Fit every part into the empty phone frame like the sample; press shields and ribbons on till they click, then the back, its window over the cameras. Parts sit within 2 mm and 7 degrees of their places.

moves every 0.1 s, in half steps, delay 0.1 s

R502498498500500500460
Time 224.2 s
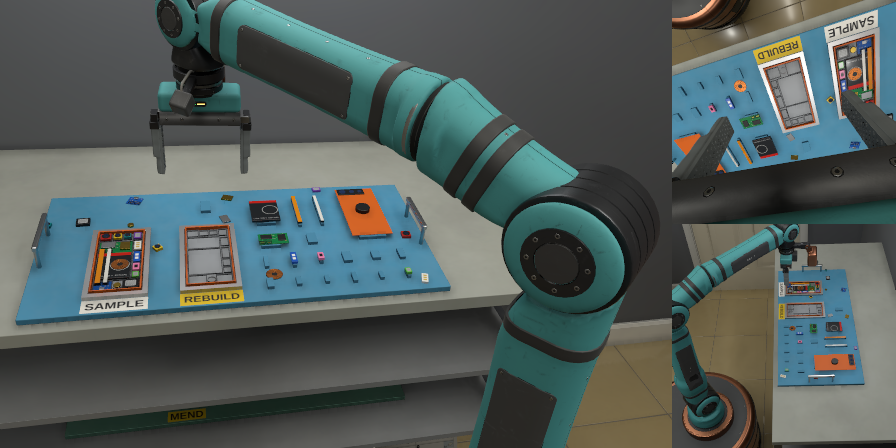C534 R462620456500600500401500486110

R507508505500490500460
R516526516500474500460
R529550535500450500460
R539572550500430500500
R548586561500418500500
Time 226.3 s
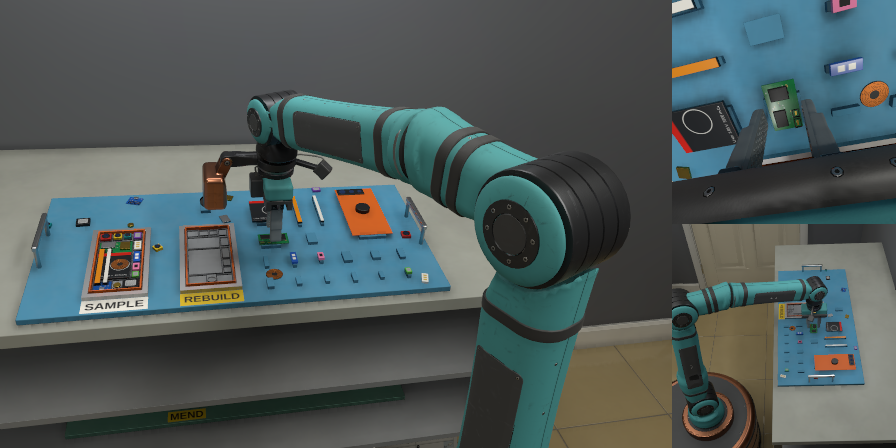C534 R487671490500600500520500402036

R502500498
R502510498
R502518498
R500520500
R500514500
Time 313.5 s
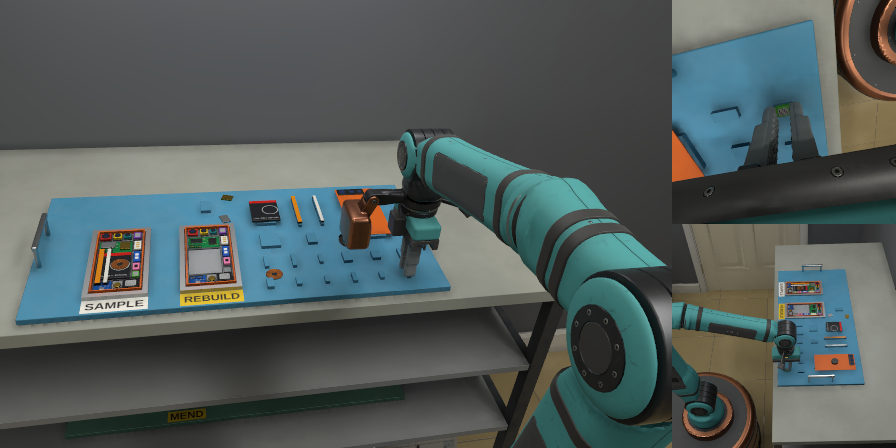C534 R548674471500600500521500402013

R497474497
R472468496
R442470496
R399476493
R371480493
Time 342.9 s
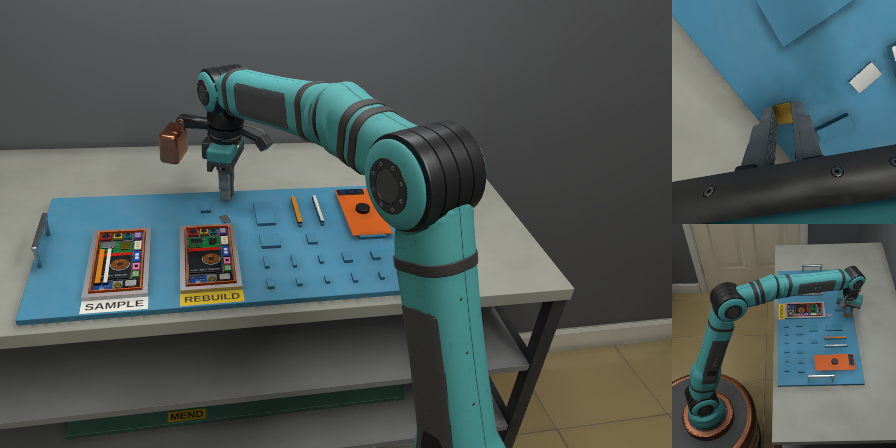C534 R460672527500600500487500401016

R501472437502552500500
R498478419504568499500
R500486411502578499500
R499490408504580499500
R499496407501582497500
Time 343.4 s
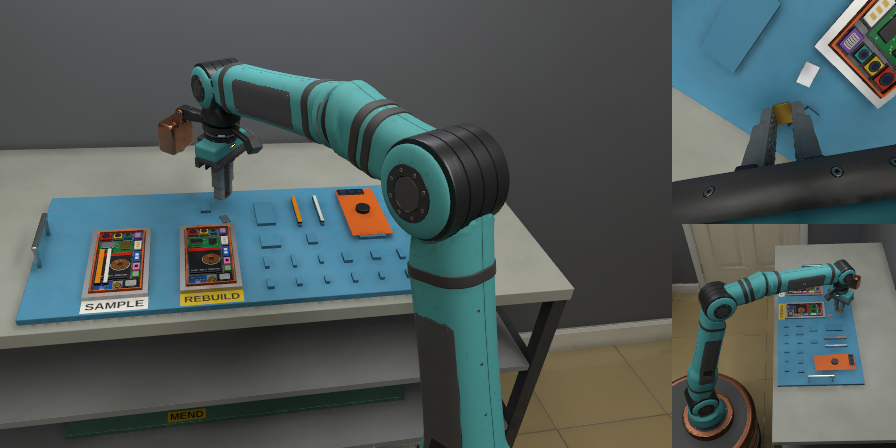C534 R459667512501600502447502415016

R498500405503582498500
R498504404501582499500
R500508408503578497500
R501512419499568497500
R500518437499554497500
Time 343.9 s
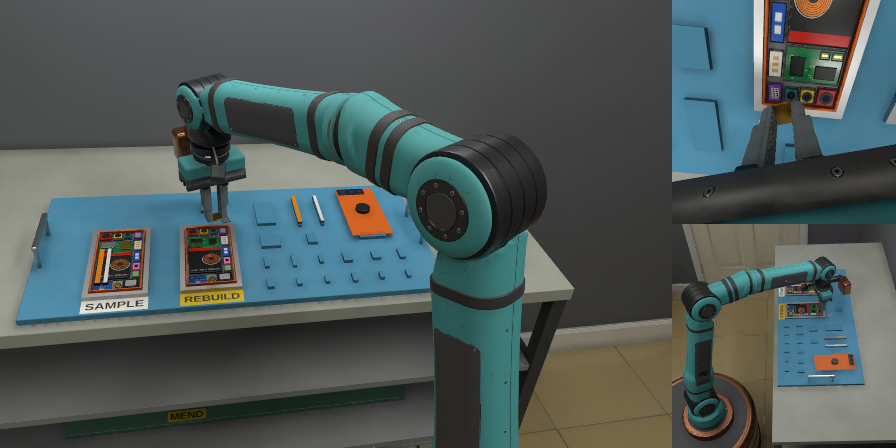C534 R459669493504600502408504460016

R500516461500534500500
R501512482500516500500
hold
R502500498
hold
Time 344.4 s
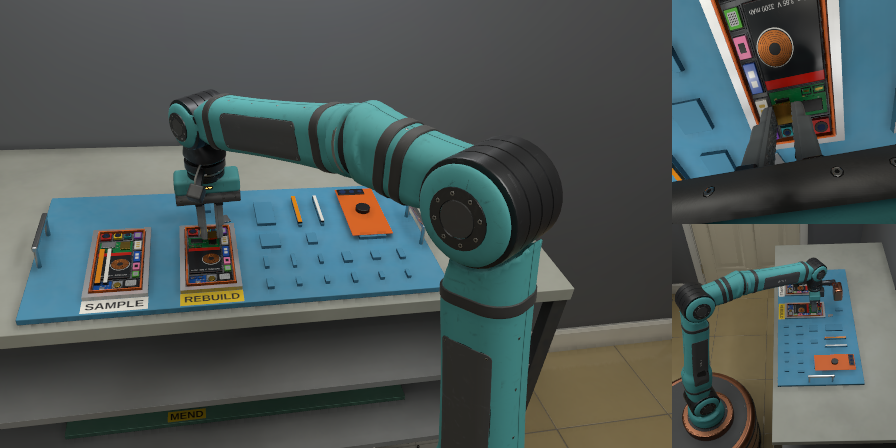C534 R459672486505600501402505479016

hold
R502504498
R502508498500502500500
R502512498
R502508498
R502504498
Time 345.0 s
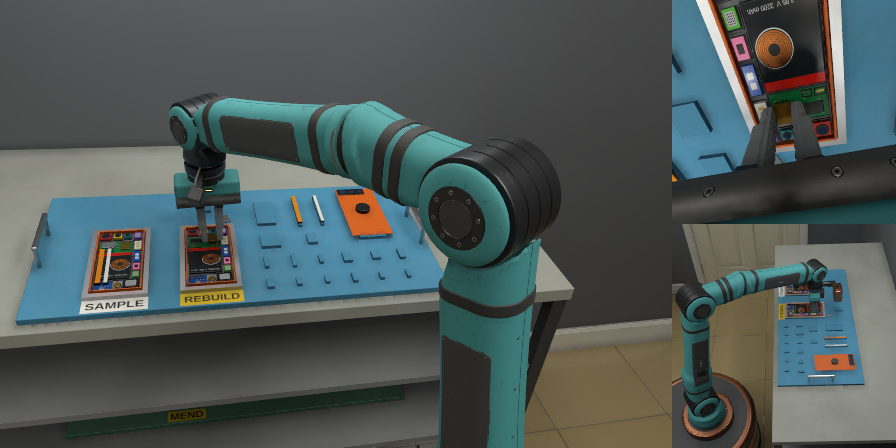C534 R459674486505600501402505480016

hold
hold
hold
R502498498500500500503
hold
hold
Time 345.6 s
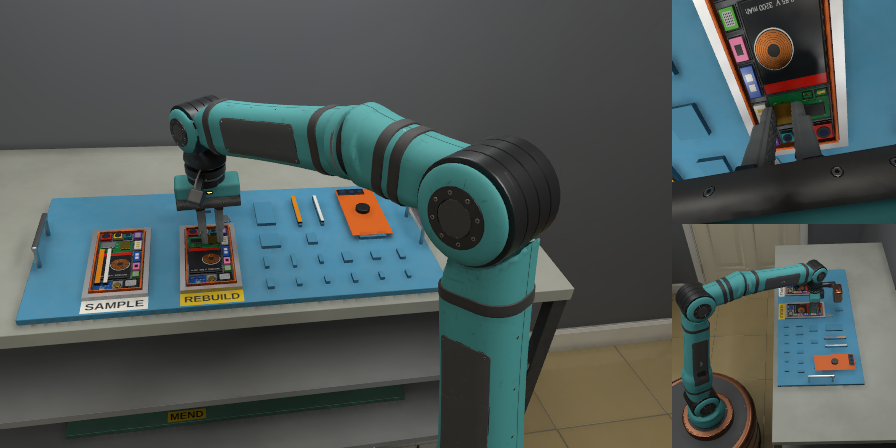C534 R459674486505600501402505480019

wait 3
R500492498
R500488498
R500486498
R502490498500500500480
R502496498499500506500
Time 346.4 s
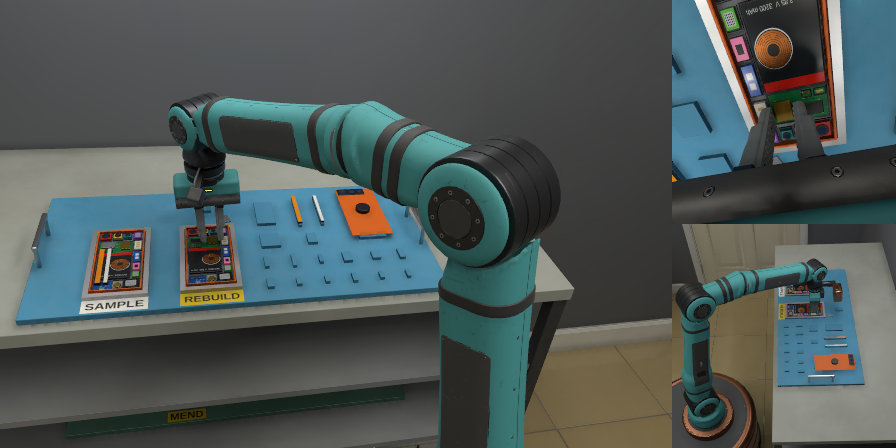C534 R459673486505600501402505480016

R502498498498498510500
R502504498500498510500
R503508496
R503514497500500502500
R502514498
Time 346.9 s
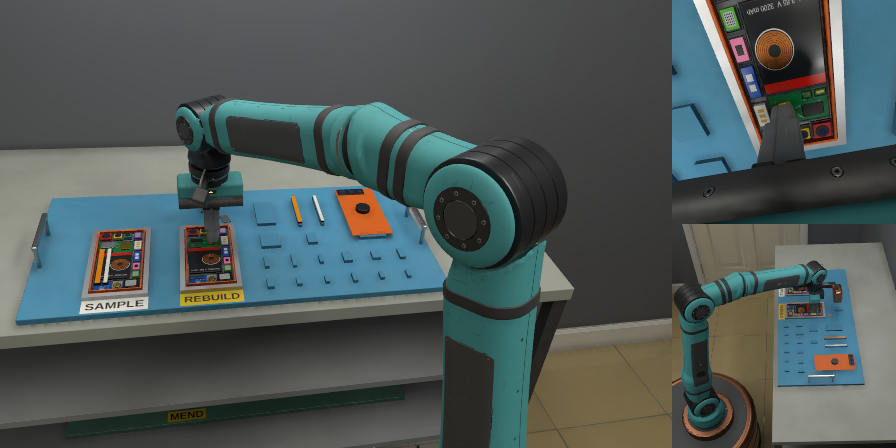C534 R459674486500600500402500479000

hold
R502512500
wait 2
R502490498
R502472502
R504464519500492500500
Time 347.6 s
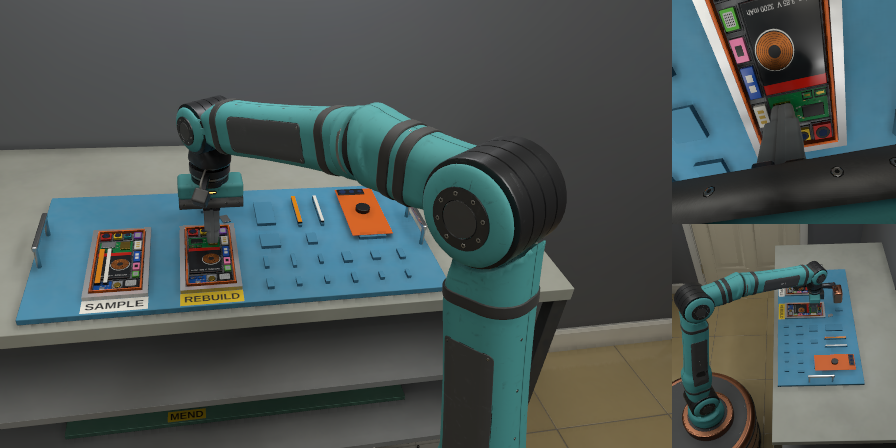C534 R459673486500600500402500479000

R510466541502482502524
R513484572500470500500
R516498593500462500500
R514510592500462500500
R515514576500470500500
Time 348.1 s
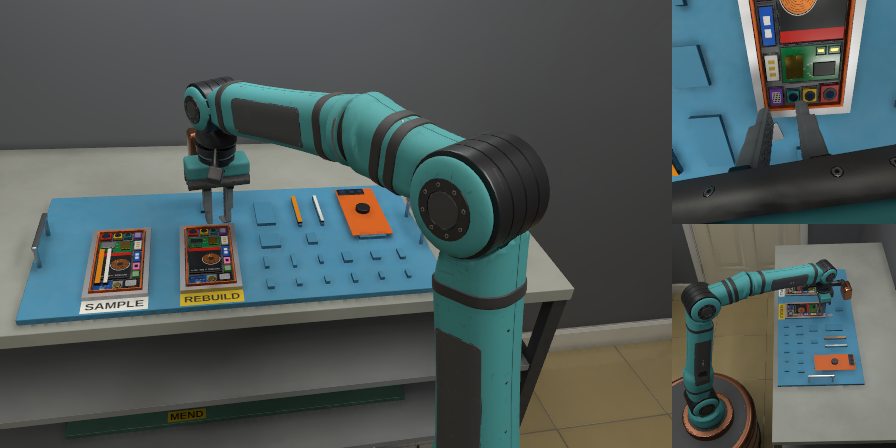C534 R461670501500600499409500460024

R508510545502482501500
R505504521
hold
hold
R503508499
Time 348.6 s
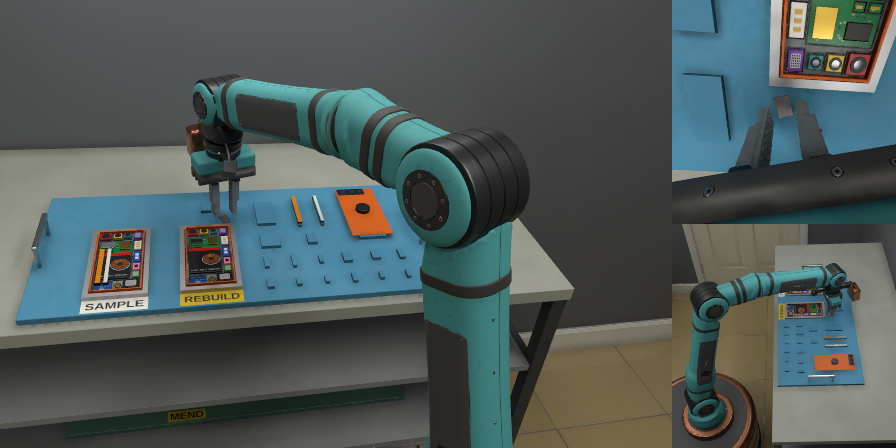C534 R462672507500600500412500452024

R503518499
R501522498
R501516498
hold
hold
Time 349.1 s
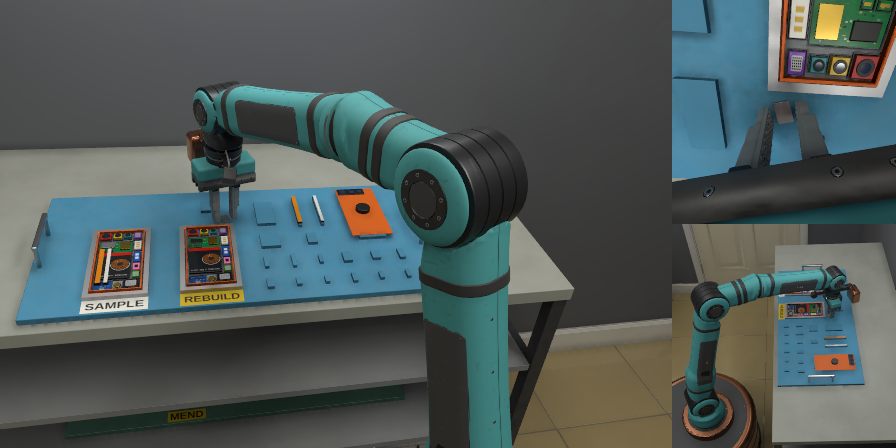C534 R462676507500600500412500452024

hold
R503496499500500500490
hold
hold
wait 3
R502478496
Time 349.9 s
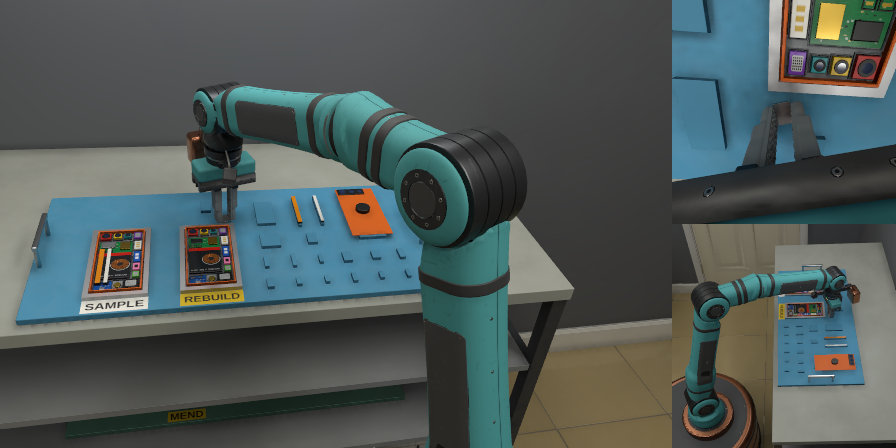C534 R462676507500600500412500452015

R502462496500498500500
R498456487500486500500
R494468478501468498500
R486480467504446498500
R484488459505430496500
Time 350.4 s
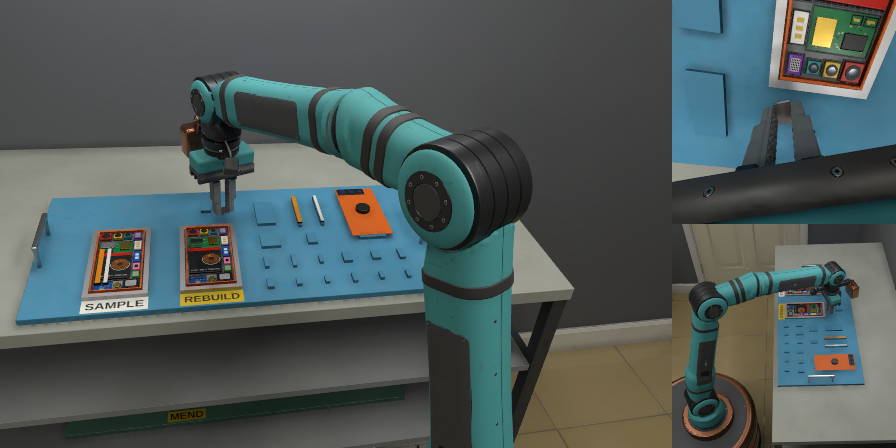C534 R460670504501600501420501440015

R481490453505420496500
R480494451504416496500
R479496450506416498500
R478498450508416497500
R479500450508416498500
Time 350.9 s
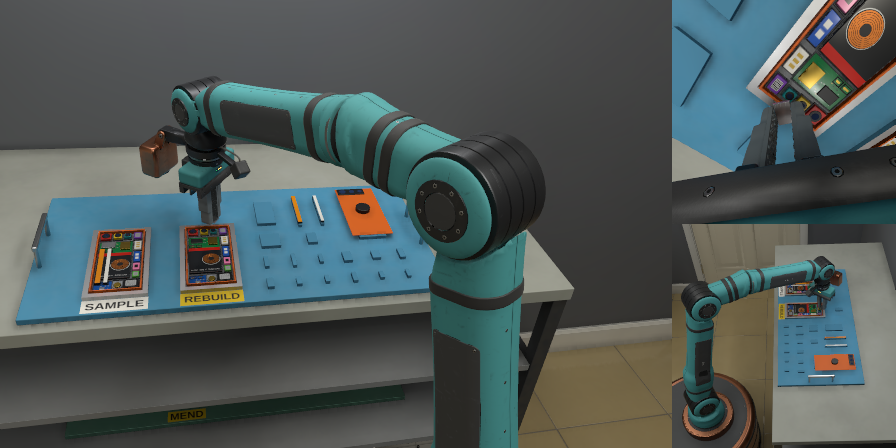C534 R456669494502600506469506405015

R480502450506416498500
R482506457504428499500
R484510467504442500500
R491510479502466502500
R497508490502484502500
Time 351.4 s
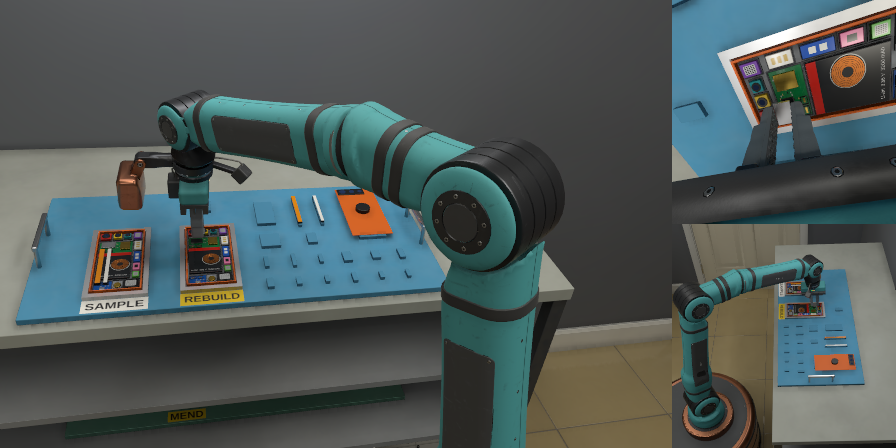C534 R452671486498599510519510402015

hold
hold
hold
R500502498
R500508498
R500512498
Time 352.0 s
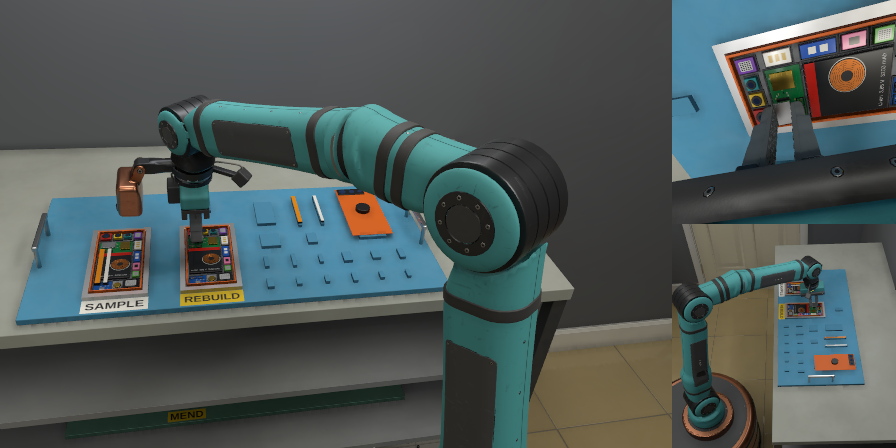C534 R451672486498599510520511403015

R502508498
R502504498
hold
hold
hold
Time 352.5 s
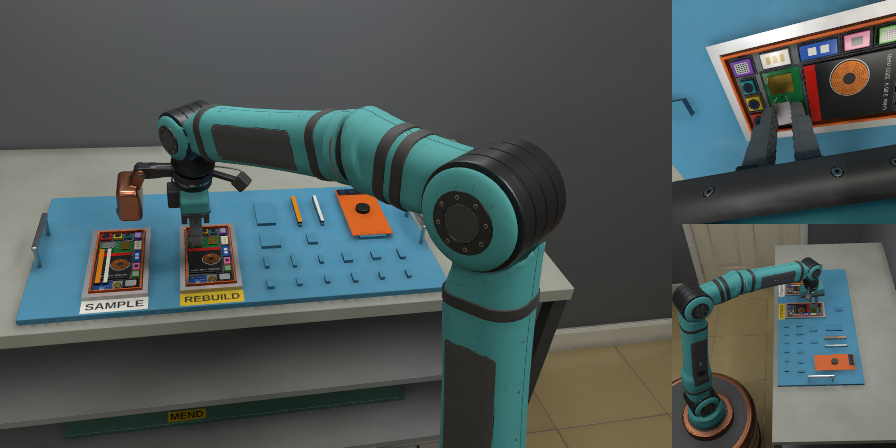C534 R451674486498599510520511403015

R502496498500500500503
hold
hold
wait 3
R502492498
R502490498
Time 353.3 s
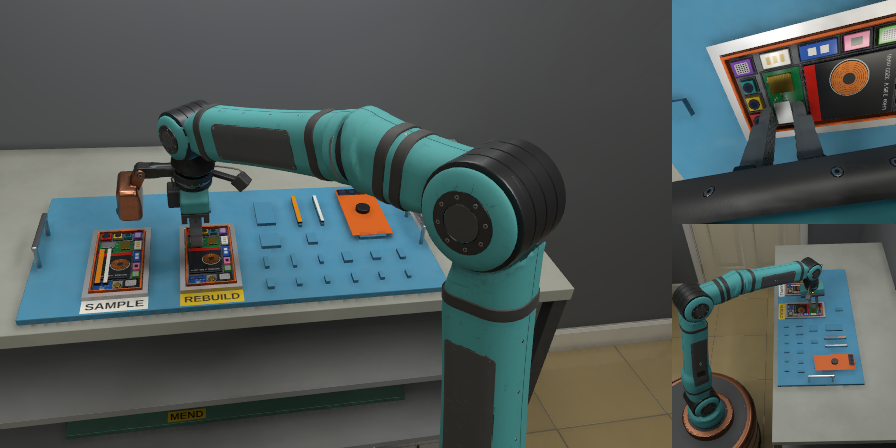C534 R451674486498599510520511403018

R502490498
R500494498498500500481
R500496500488500498500
R502498500478500495500
R502504500480500496500
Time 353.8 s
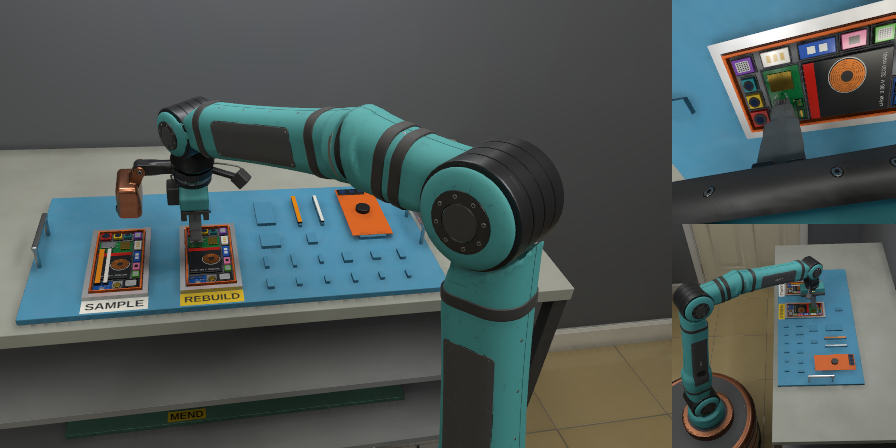C534 R451673486499600505520505402000

R502510498
R503514496
R503514496
hold
hold
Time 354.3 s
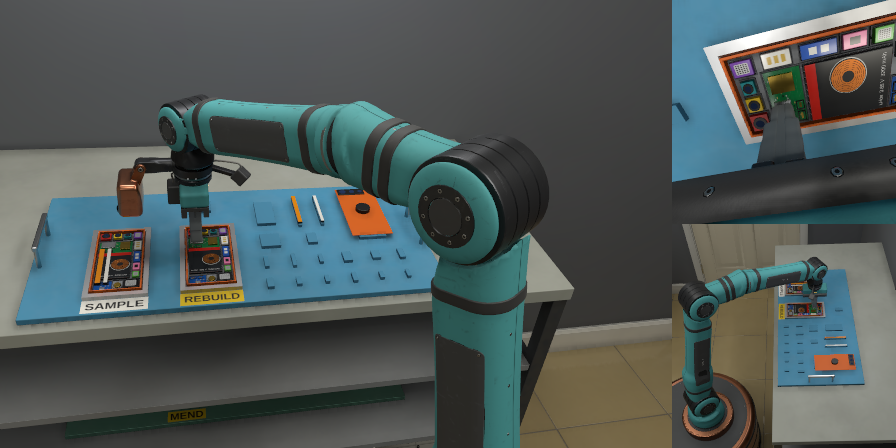C534 R451674486500600501521501402000

R502512498
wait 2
R502490498
R506470501
R526458514
R553454530500500500540
R589466553500500500540
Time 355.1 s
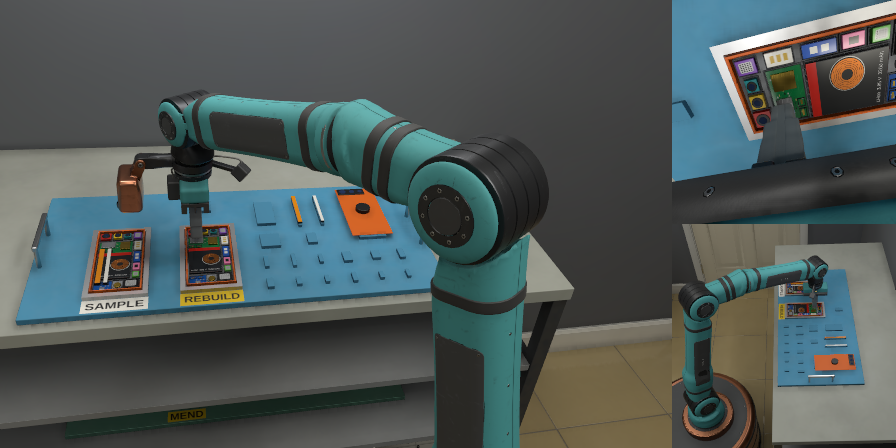C534 R453670487500600500521500402000

R611476573500502500540
R627484584500500500540
R633490587500500500540
R633498587500500500534
R631504585
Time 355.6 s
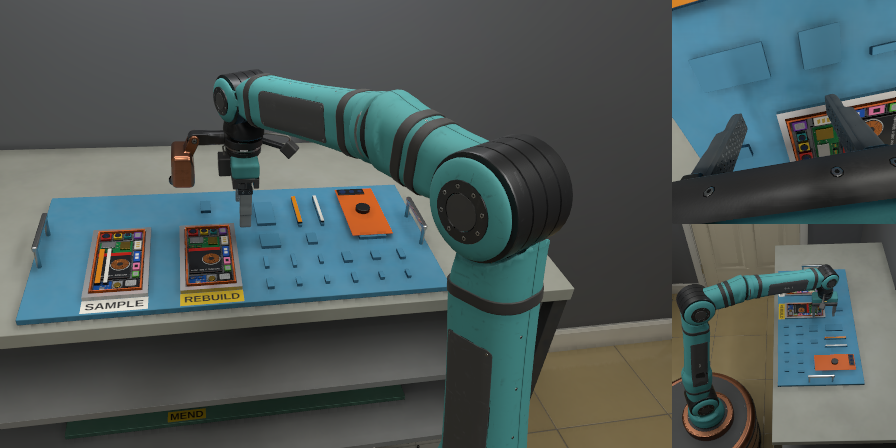C534 R477666503499600499521499402099

R615514575502500498500
R592518560
R556516536
hold
hold
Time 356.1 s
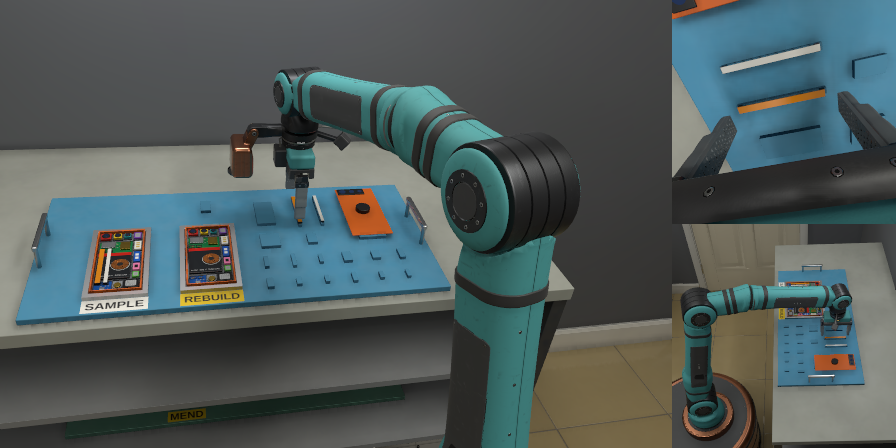C534 R497669517499600500520500402103

hold
hold
hold
R502508498
R503518496
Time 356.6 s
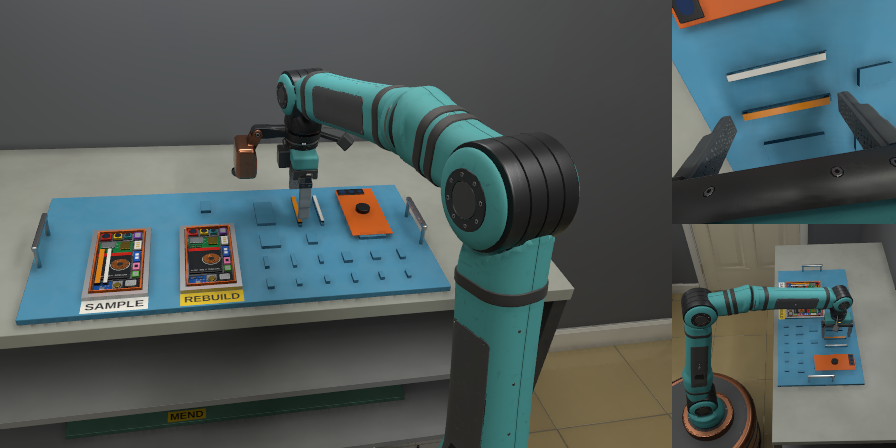C534 R497670517500600500520500402103

R503522496
R502516498
R502508498
hold
R500498498
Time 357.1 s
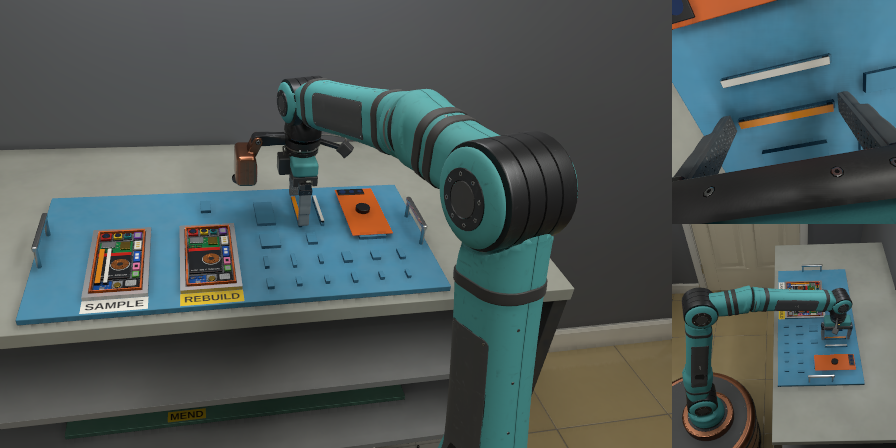C534 R498674517500600500520500402103

hold
R500496498500500500489
hold
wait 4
R502486498
R499474496
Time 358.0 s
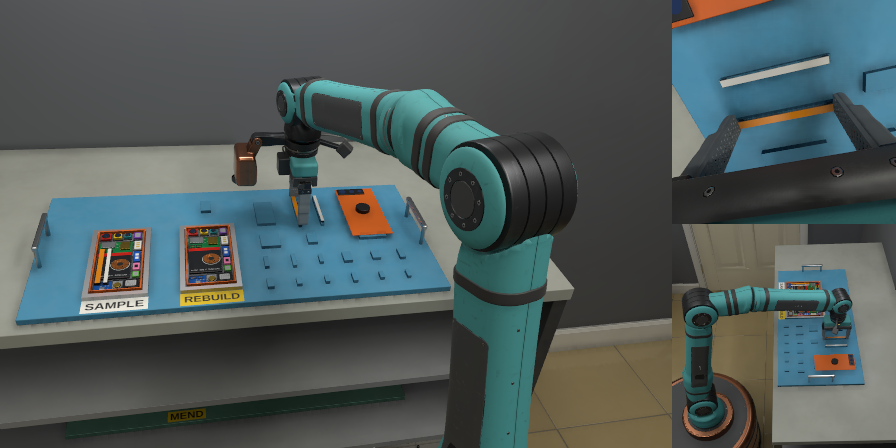C534 R497673517500600500520500402094

R484466480
R462466457
R435474429
R417480409
R405486396
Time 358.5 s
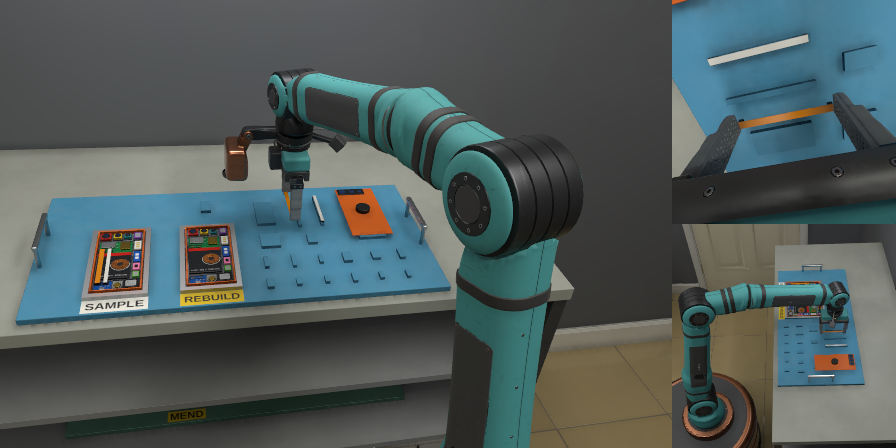C534 R490668509500600500520500402094

R402490394
R400496391
R400500391
R400504391
R404510394
